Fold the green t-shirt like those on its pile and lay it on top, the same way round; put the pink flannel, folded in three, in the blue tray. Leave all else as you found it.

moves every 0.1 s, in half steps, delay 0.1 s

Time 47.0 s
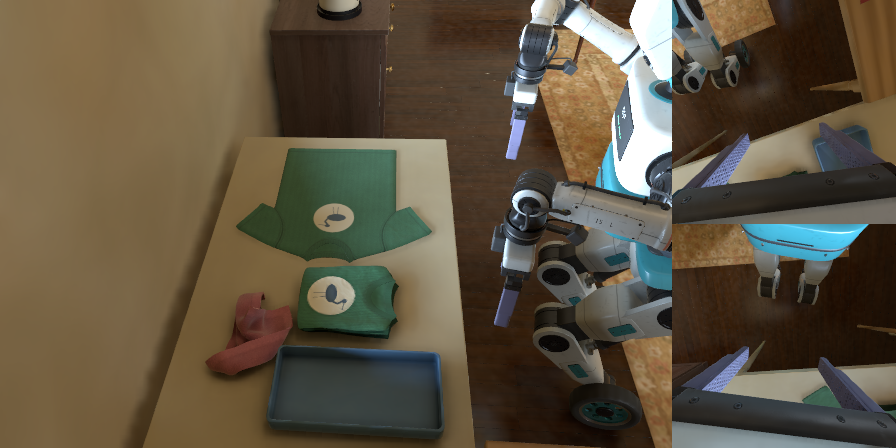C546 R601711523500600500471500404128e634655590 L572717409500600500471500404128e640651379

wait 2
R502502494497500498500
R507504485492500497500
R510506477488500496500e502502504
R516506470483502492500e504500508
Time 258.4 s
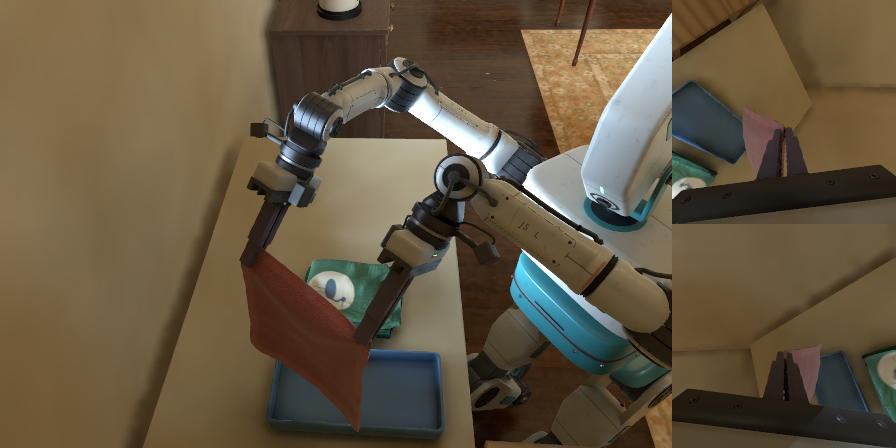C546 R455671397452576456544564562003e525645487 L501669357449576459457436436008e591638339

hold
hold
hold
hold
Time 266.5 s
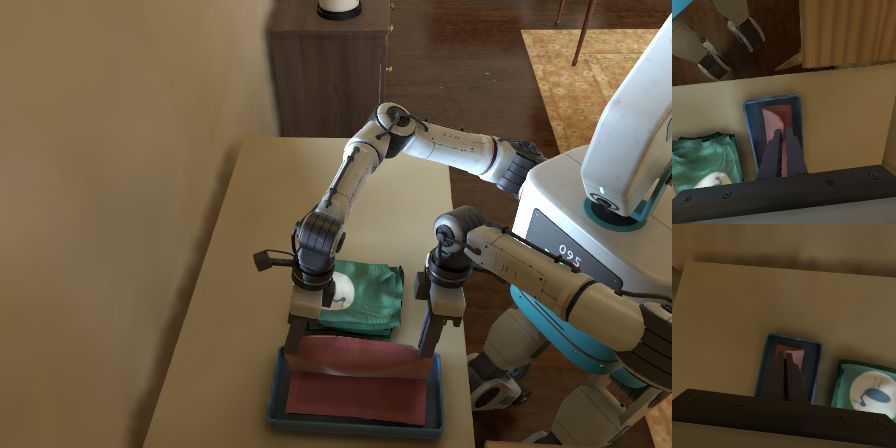C546 R469718382473595484503517598003e518656459 L529716377485597483495482402008e590643333

R497520478507502501500 L497520478508500499500
R497522478507502501500 L497522478508500499500
R497520478508502499500 L498522480508500499500
R497522478508500499500 L499522482507500501500
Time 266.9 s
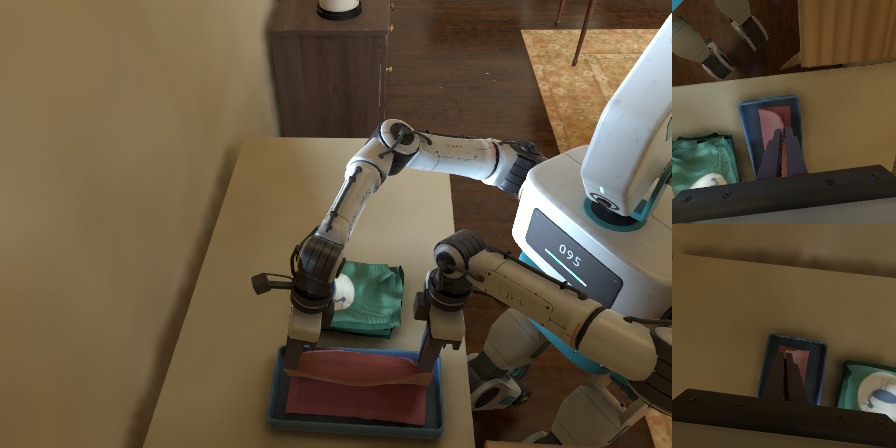C546 R468723377473596491505511599003e519659449 L529720372486598490495489401008e591647326

R498524480507500501500 L498522480507500501500
R498524480506502502500 L499524482506500499500
R498524480504502501500 L499526482
R499526482503500500500 L498526483503500500500
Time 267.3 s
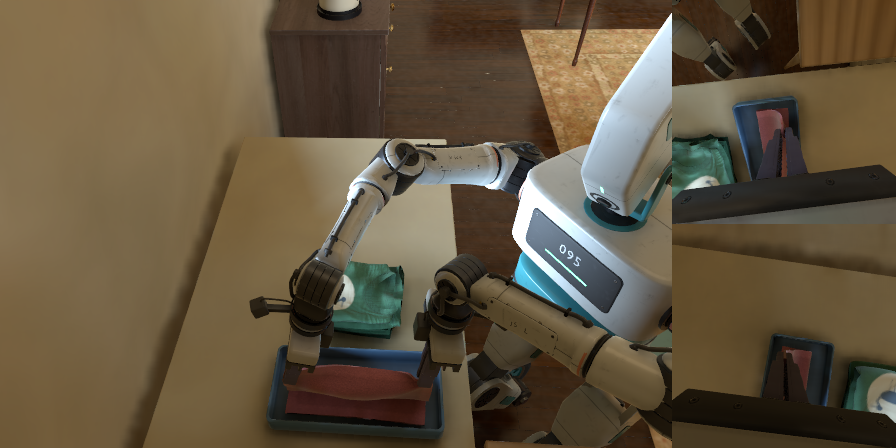C546 R468728372473596496505506600003e520663441 L528725368486599495495494400008e593651321

R498526483503498500500 L500526484504500501500
R498528486e507512478 L500526487502500501500
R499528489499500502500 L499528492497500500500
R499524494496500502500 L499524494496500499500
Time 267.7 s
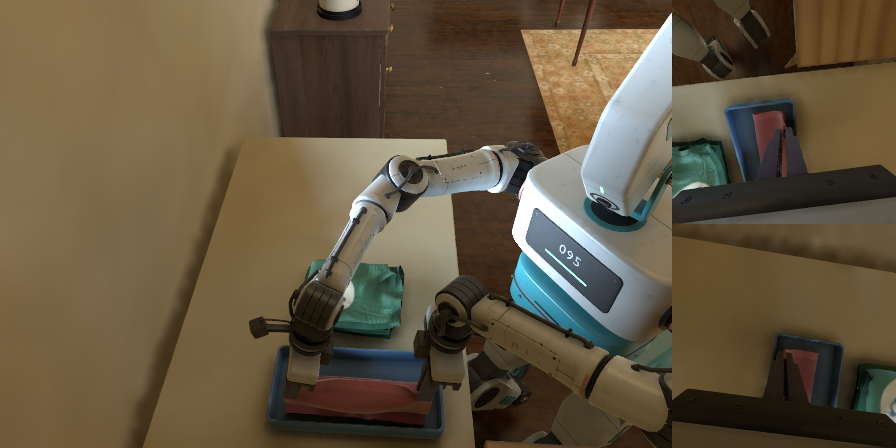C546 R467734368473596497505504600003e521667436 L528731365486599496495495400008e593654318

R500518497496498499500 L500518497496500499500e495498506
R500508500
hold
hold
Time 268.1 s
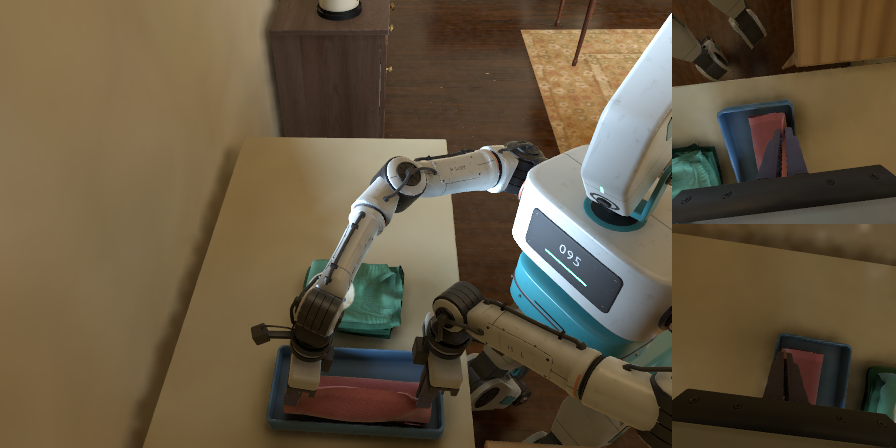C546 R467737368474596494504507600003e520667438 L528734365486599494495493400008e592654319

hold
hold
L500500500e499510494
Le496528486
Le491542483
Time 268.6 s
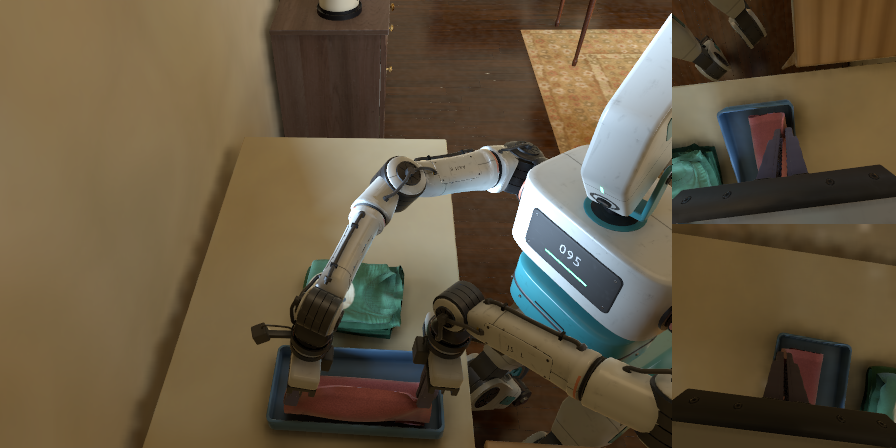C546 R467737368474596494504507600003e520667438 L528734365486599494495493400008e592655319

Le488550483
R500502500 L500502500e490544487
R499508502497500500500 L500508497497500500500e492524497
R499512504493500499500 L501512498492500501500e492506507
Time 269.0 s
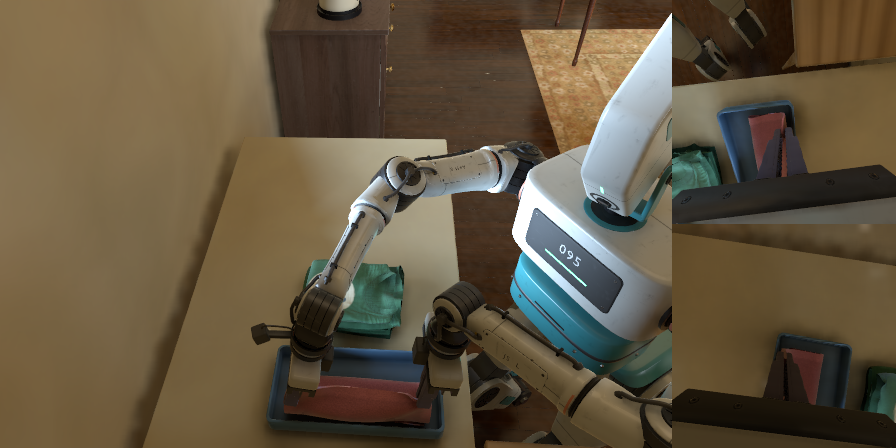C546 R467737368473596494504507600003e520667438 L528735364486599493495493400008e590664315

R499516507489500501500 L502518501488500503500
R498518509486500502500 L502520501486502502500
R498518512484498500500 L502520504484502500500
R500514513483498499500 L502518507483498502500
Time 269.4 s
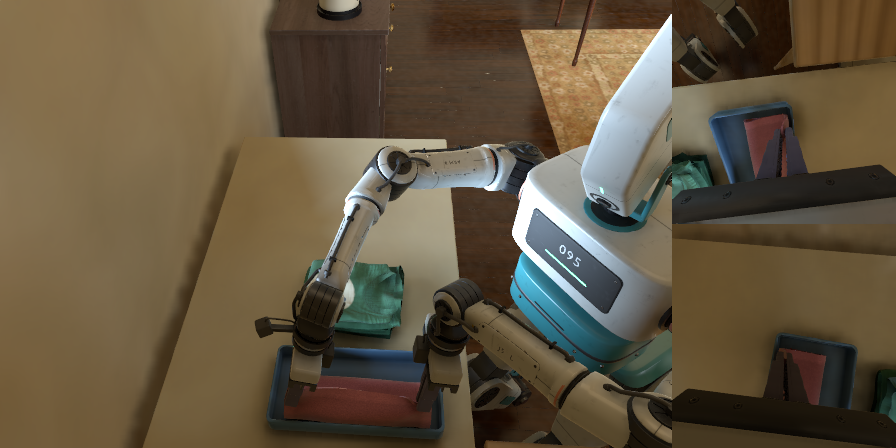C546 R467742370473595484503518598003e516667449 L528739365485597483495482402008e586665319

R500512516483496499500 L501514511483498502500
R502510517483496499500 L502510517483498502500
R502510520483496499500 L499510520483498502500
R502510520484496498500 L502510520483498502500
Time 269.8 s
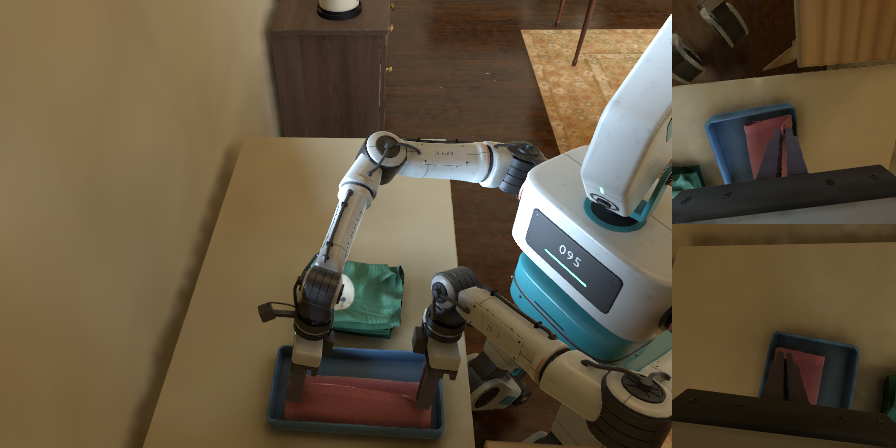C546 R467744373474592473501529596003e514668458 L529742368484595472496471404008e583664325

R501510518484496498500 L502512520484498500500
R502512517484496498500e496508550 L501512518484498500500
R502510517484496498500 L502512517486498502500
R502508517486496499500 L502512517486498502500
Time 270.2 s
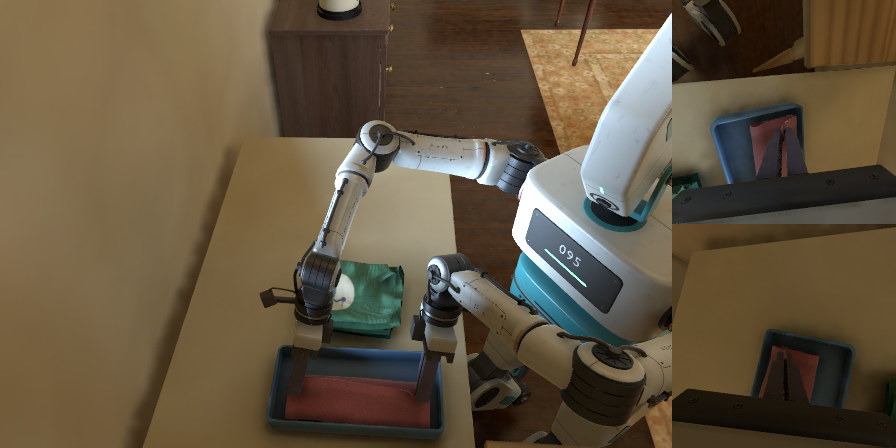C546 R468746377476589461499540592003e512670470 L529744372484590460498459409008e577664335

R502510517486496499500 L502512517486498502500
R502510517484496498500 L501512518486498502500
R502510517485498496500 L502514517484498500500
R500510516485498496500 L500514516487498500500
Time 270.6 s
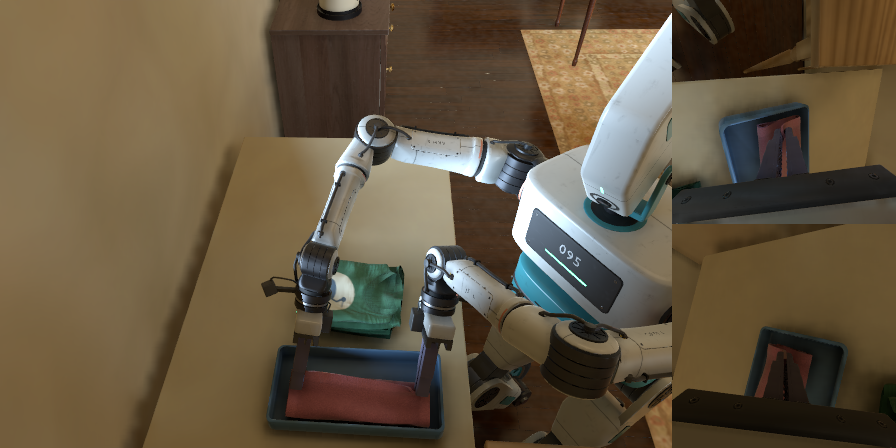C546 R468748381479584450498551586003e512675482 L529747376484584449500448415008e572665347

R500508513488498496500 L500510513490498500500
R500504510491498498500 L501508508493500502500
hold
hold
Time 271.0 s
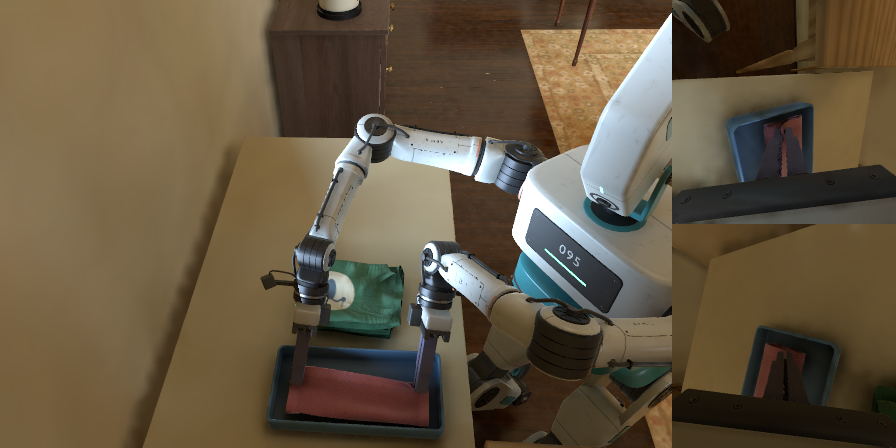C546 R468749384481581444497557582003e512678488 L529749378483581444501443418008e571667352

L500500500
hold
hold
R500498500503502500519 L500496503501500498516
R500494503 L502492504502500497500
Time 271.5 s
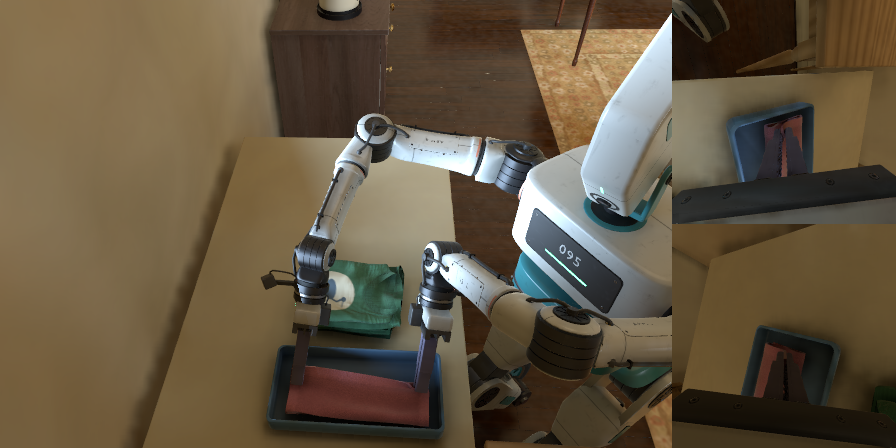C546 R468749384481581444497556583003e512678487 L529749378483581444501444417008e571667352

R500496503503500500500
hold
hold
hold
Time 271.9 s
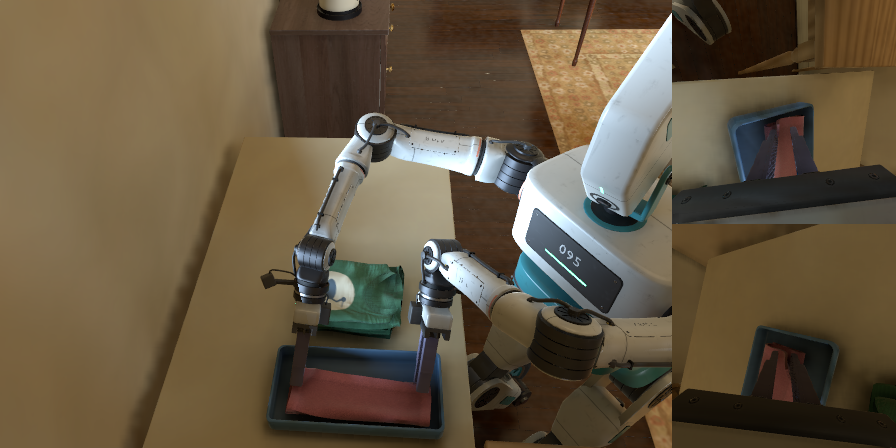C546 R468749384481582446498555584022e512677487 L530748378484582445500444417024e571666352

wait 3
R501498506506500499500 L499500507506500499500
R502498514511502499500 L500500516511502499500
R503496522517504498500 L503500522517504498500
R502496530520504498500 L502498530521504499500
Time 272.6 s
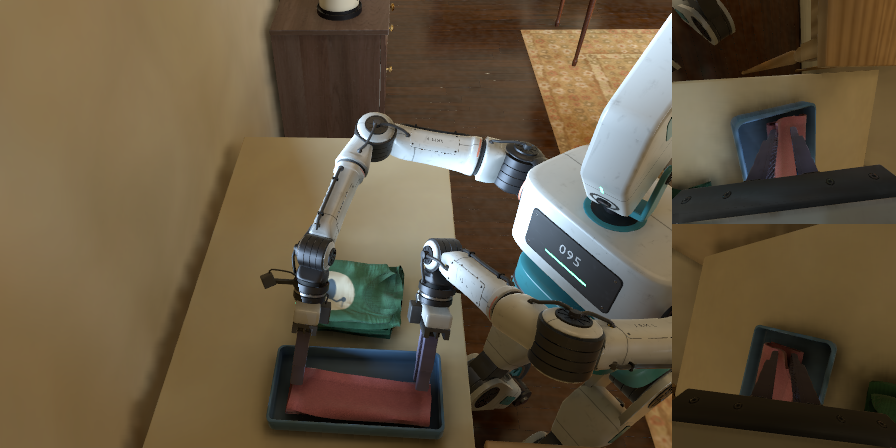C546 R468748385481584449499551586022e512676486 L530748380484584449500448415024e571667351

R500492528522504497500 L502496530524502499500e509494469
R501488524522504497500 L501492524524502499500
R503486515518504499500 L502486514517502498500
R501482508513502500500e503476480 L502482507511502499500
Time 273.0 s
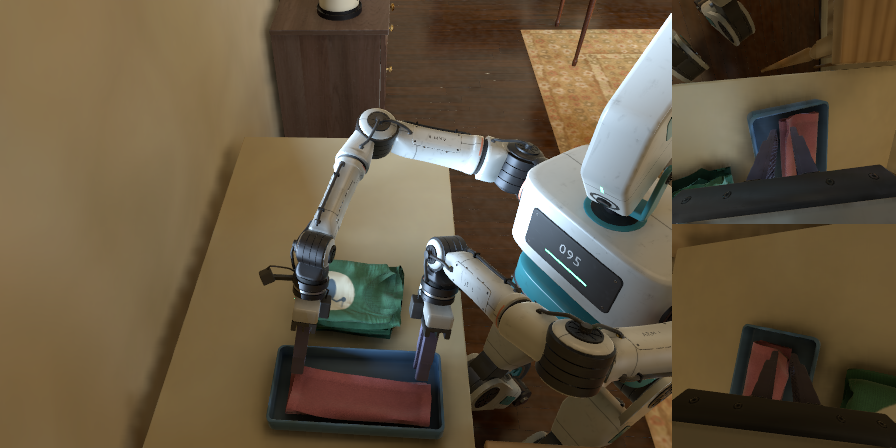C546 R469746391481592465502536593022e513670481 L530746386484593466497465406024e573666343

R501478506508502499500 L502478504508502499500
R503472502508502499500 L500472503508502499500
R502468501508502499500 L502468501508502499500
R500464500508502499500 L502464501508502499500
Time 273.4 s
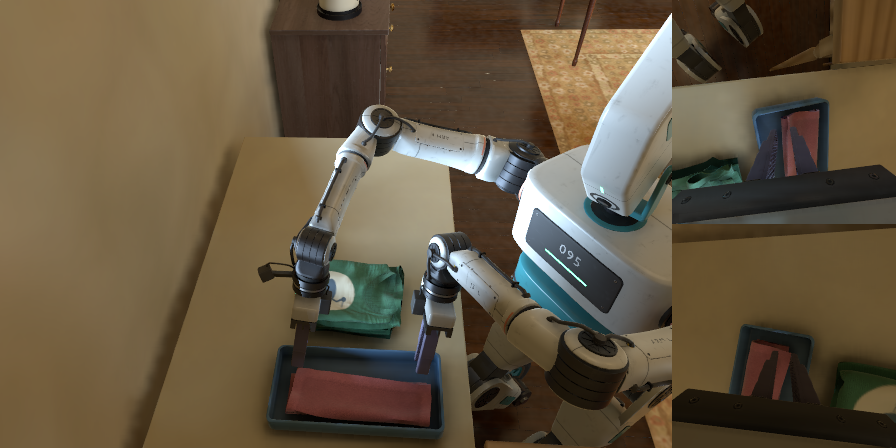C546 R469741393481594473504529596022e513666478 L530741387484595472495471404024e575664339

R502468501507500498500 L501468498508502499500
R502476501506500499500 L501476498
R501488498 L500488500
L500496500
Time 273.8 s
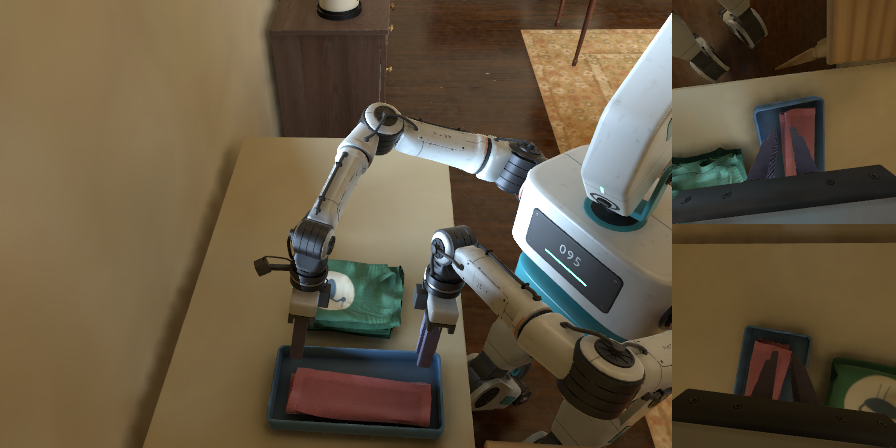C546 R469735393481596477505524597022e514663476 L531735387484596477494476403024e577662337

L500500500
hold
R500498503500500500540 L500498500501500498540
R505482509501504498540 L504486495502500497540
